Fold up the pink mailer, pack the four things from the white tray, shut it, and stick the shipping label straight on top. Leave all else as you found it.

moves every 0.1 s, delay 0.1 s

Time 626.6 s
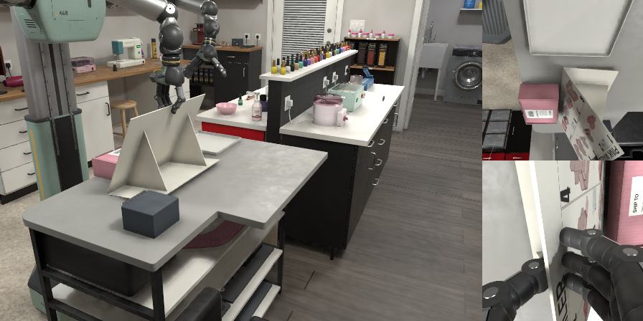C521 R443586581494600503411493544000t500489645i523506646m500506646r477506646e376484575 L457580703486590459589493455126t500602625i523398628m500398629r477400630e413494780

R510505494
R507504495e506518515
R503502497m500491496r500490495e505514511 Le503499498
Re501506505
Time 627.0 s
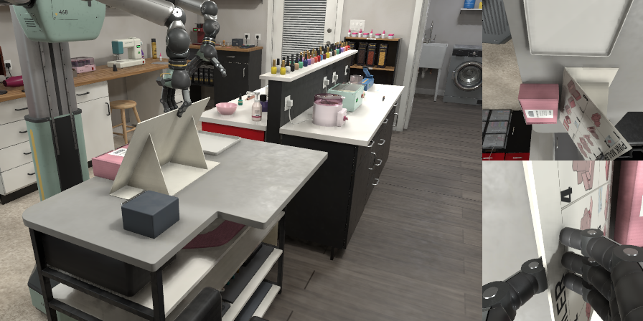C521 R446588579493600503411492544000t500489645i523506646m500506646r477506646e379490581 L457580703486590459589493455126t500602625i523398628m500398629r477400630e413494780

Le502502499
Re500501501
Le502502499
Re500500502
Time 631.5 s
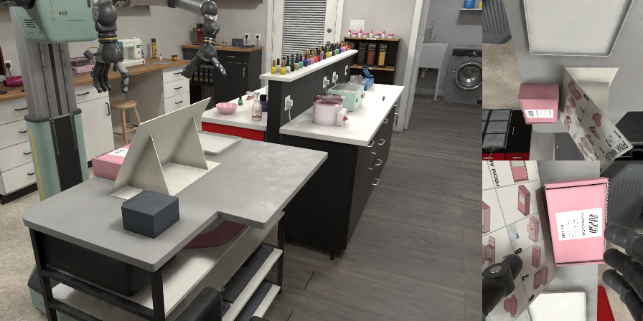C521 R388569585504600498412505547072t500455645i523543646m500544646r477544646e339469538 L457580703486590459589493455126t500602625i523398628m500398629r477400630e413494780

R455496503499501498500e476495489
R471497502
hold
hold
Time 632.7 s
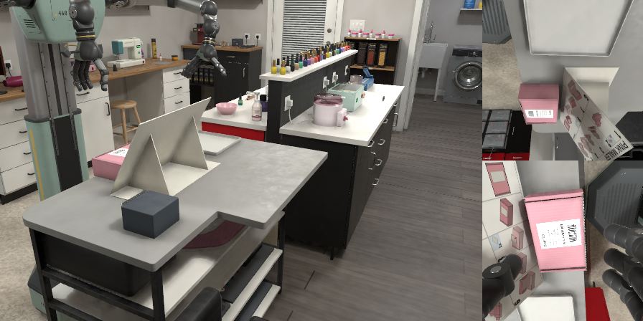C521 R376568586506600497413507548072t500455645i523544646m500544646r477544646e332468535 L457580703486590459589493455126t500602625i523398628m500398629r477400630e413494780

hold
hold
hold
hold
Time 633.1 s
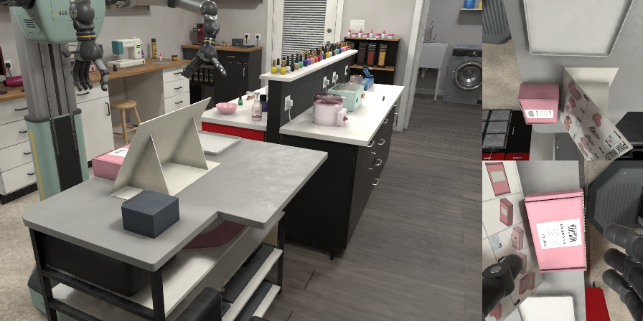C521 R376568586506600497413507548072t500455645i523544646m500544646r477544646e332468535 L457580703486590459589493455126t500602625i523398628m500398629r477400630e413494780

hold
hold
hold
hold
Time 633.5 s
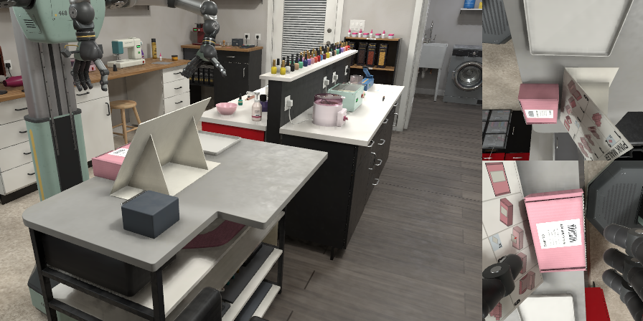C521 R376568586506600497413507548072t500455645i523544646m500544646r477544646e332468535 L457580703486590459589493455126t500602625i523398628m500398629r477400630e413494780

done
